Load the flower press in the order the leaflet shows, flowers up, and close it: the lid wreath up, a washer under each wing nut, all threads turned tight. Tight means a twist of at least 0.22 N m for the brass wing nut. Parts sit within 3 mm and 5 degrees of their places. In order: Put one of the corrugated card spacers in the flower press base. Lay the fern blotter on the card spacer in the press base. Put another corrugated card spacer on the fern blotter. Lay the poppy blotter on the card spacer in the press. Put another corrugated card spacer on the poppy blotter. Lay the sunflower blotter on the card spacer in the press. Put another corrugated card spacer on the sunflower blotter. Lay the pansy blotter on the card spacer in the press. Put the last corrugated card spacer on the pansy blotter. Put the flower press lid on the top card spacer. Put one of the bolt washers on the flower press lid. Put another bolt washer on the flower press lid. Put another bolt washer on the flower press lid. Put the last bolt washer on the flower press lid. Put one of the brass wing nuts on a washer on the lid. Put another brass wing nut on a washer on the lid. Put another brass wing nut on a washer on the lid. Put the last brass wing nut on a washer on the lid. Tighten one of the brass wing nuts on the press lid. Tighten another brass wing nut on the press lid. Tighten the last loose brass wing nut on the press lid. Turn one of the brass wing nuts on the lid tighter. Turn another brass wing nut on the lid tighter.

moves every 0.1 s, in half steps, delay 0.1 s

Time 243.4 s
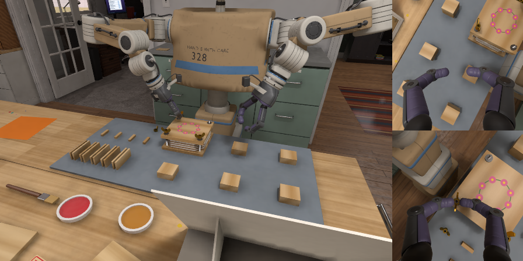C530 R484600454548587515529501404009t500486630i500511631e410527480 L533587407452587490479500598031t500524630i500477630e619512430

R499502503
R501504502
R501504502
R501504502
hold
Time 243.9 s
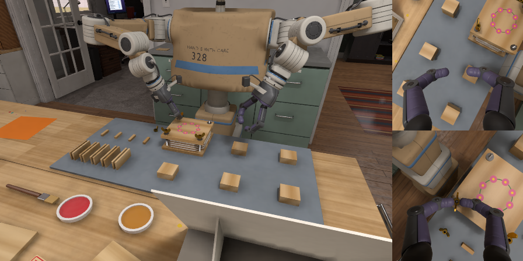C530 R484601454548587515529501404009t500486630i500511631e411527480 L533587407452587490479500598031t500524630i500477630e619512430

Rt500501500i500499500
Rt500499500i500501500
Rt500497500i500503500
Rt500494500i500505499
Rt500489501i500513499
Rt500493500i500510499
Ri500507500
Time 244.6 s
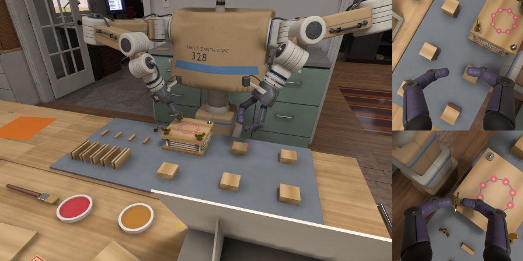C530 R484601453548587515529501404020t500479631i500516631e411528480 L533587407452587490479500598031t500524630i500477630e619512430

Rt500500499
hold
Rt500501500
hold
Rt500501500i500499500
R499494504t500503499i500496499
R499490503t500500499i500499500
R494480502499494503500t500502499i500497499
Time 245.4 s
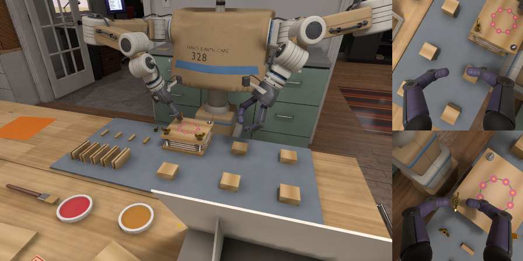C530 R484601454548587515529501404029t500477630i500523631e411527480 L533587407452587490479500598031t500524630i500477630e619512430

R488472502499484503500t500499500i500500501
R476476504499468503500t500501500i500497499
R463488504497452505500t500500501i500501501e532460483
R451506504497436503500i500501500e549460475
R441524505501428502500
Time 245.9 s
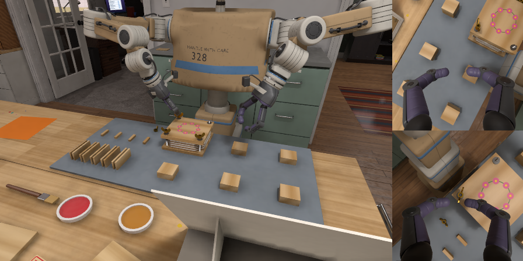C530 R478597454542588523549500413025t500478629i500520630e414521479 L533587407452587490479500598031t500524630i500477630e619512430

R436538505502438499500
R436546505501450497500
R448546507501466497500
R462540507502480499500
R479522505
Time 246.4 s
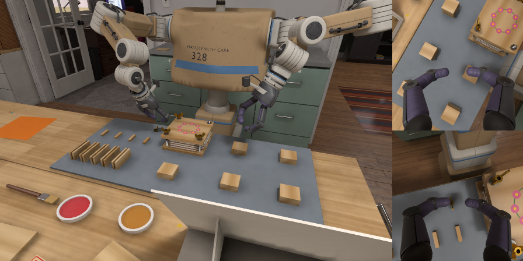C530 R463607455527587542585500447026t500478630i500521631e424519473 L534587407452587490479500598031t500524630i500477630e619512430

R491508503
hold
hold
hold
R501504504
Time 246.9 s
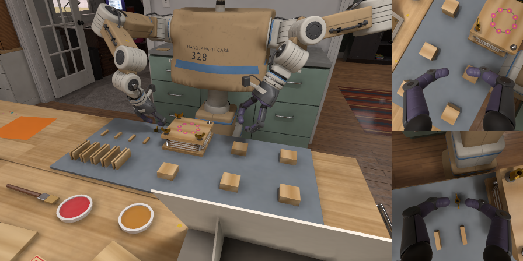C530 R460610455525587543587500450026t500478630i500521631e425520472 L534587407452587490479500598031t500524630i500477630e619512430

R501512504
R499520504
R499526504
R499526504
R501524504
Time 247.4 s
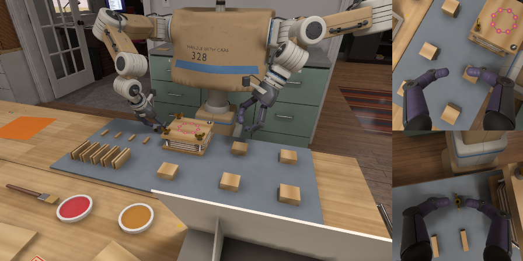C530 R460614455525587543587500450026t500478630i500521631e425523471 L534587407452587490479500598031t500524630i500477630e619512430

R501514502
R499506503
R499502503
Rt500505500i500495500
hold
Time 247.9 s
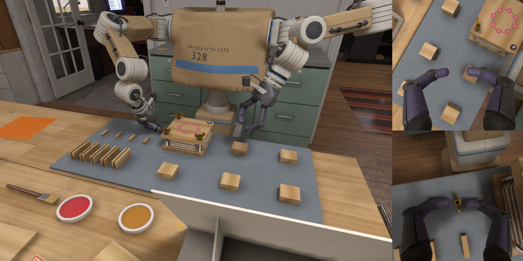C530 R460618456525587543587500450026t500478630i500521630e426526471 L534587407452587490479500598031t500524630i500477630e619512430

hold
Rt500503500i500495500
hold
Rt500502500i500495500
R499500504t500503501i500496501
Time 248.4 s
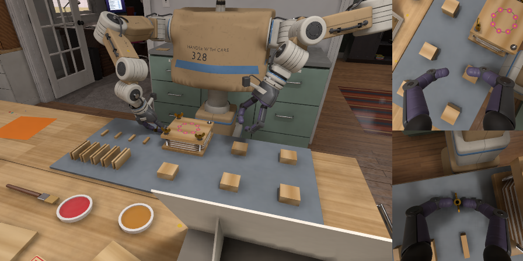C530 R460618455525587543587500450016t500483629i500516630e426526471 L534587407452587490479499598031t500524630i500477630e619512430

Ri500496501
Rt500503501i500496501
Rt500503500i500495500
Rt500504500i500495500
Rt500500499i500498499
